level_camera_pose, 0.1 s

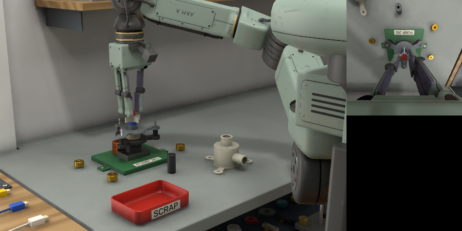R -99 308 1190, 0 100 0, -76 0 -65, 24. Camera 444, 0 27 96, 100 1 0
R475577548500600500424500435024

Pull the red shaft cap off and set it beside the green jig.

R475578548500600500424500435024
